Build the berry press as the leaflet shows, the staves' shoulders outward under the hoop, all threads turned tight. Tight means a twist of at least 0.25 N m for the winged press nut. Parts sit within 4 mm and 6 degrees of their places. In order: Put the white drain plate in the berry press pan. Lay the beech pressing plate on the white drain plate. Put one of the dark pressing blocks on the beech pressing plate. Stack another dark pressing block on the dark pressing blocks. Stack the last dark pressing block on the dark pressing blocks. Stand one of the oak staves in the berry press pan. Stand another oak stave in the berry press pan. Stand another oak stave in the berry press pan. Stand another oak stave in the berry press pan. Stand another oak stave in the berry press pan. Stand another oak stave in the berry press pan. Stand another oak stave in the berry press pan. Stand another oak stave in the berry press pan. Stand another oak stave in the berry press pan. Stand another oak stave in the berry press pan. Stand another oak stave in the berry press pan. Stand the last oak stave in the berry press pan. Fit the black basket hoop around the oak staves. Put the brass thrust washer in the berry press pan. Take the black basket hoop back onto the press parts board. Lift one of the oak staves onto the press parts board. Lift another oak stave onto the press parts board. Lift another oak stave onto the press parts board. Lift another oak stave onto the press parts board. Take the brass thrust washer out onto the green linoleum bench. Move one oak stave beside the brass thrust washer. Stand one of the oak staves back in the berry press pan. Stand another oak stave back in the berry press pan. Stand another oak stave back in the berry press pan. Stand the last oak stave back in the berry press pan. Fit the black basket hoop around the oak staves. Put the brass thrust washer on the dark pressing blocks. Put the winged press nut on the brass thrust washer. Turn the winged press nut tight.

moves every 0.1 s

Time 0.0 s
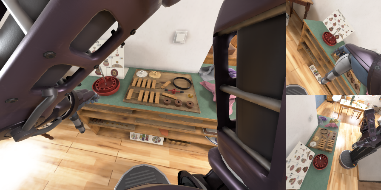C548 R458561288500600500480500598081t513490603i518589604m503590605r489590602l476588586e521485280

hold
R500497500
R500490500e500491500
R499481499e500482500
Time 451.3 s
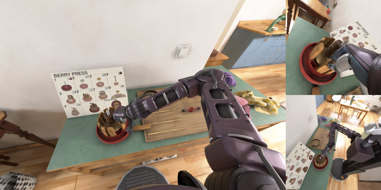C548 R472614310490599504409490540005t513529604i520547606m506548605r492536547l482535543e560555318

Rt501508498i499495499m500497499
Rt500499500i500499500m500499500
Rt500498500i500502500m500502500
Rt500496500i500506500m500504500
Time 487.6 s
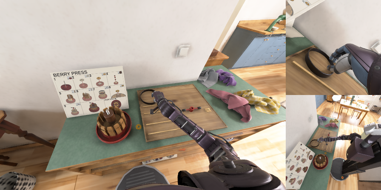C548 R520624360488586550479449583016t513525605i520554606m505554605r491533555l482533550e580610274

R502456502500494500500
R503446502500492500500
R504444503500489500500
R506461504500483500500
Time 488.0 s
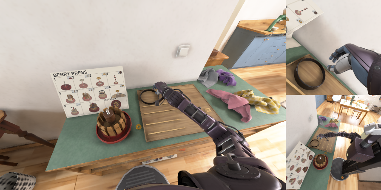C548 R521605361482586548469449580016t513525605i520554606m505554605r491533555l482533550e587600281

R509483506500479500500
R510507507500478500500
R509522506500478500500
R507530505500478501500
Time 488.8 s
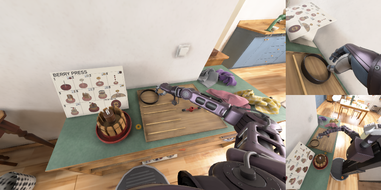C548 R527617366461586534435449556016t513525605i520554606m505554605r491533555l482533550e598578286

R503519503500489500500e486527499
R503519502500488500500
R504519503500489500500
R502515502501491500500
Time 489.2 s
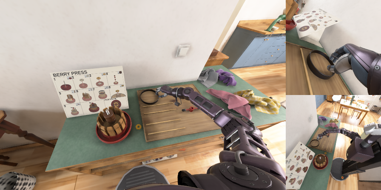C548 R529625367456586527428449546016t513525605i520554606m505554605r491533555l482533550e592588286

R501508501
hold
hold
hold
R499506499
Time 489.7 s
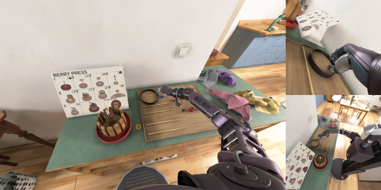C548 R529626367456586527426448544016t513525605i520554606m505554605r491533555l482533550e590590287

R499514498
R499522498499500500500
R499525499
R499522499
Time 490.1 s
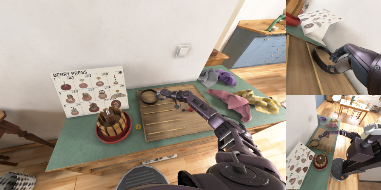C548 R529633367456586526427449544016t513525605i520554606m505554605r491533555l482533550e587594286

R499515499
R499507499
hold
hold
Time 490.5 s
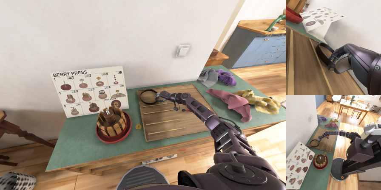C548 R529638367456586526427449544015t513526604i520554606m505554605r491533555l482533550e586596286

Rt500504500i500494500m500495500
hold
Rt500504500i500493499m500495500
Rt500504500i500493500m500494500
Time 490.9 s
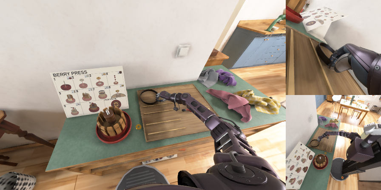C548 R529638367456586526426449544005t513530604i520547605m505549606r491533555l482533550e586596286

Rt500504500i500494500m500495500
Rt500504500i500498499m500494499
Rt500505498i498493497m500497498
Rt502518492i497488495m499493495r500501498l500500498
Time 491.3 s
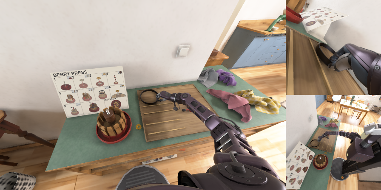C548 R529638367456586526427449544001t512531605i520544606m505544605r491533555l482533550e586596286

R500500499t504529485i495484493m499489493r500500497l501500498
Rt505532482i495484492m499488493
Rr500500498l501501498
Ri493487493r500500498l501500498
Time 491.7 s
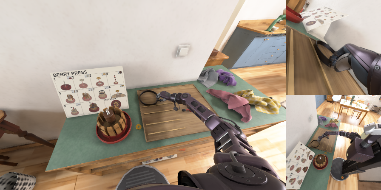C548 R529638367456586526426449545000t512533604i521542605m505545605r491534552l482533547e586596286

R499498499t505529484m498486491r500500498
R499493499r500500498l500500498
R499486500
R499475500r500500498l500500498
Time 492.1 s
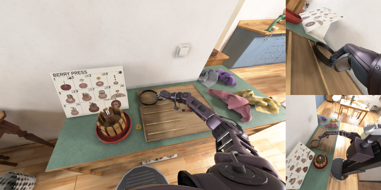C548 R529636367456586526426449544000t512534603i520542605m507545605r492533550l482533546e587595286

R500467499
R499468499
R499475499t507528485m497484490r500501499l500501499
R499486499
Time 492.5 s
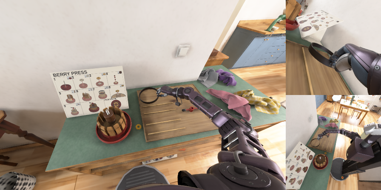C548 R529624367456586526426449544000t510534603i520542605m506546606r492534549l482533544e591590287

hold
hold
R499499499501499501500t509527485r500501499l500501499
Re501498501
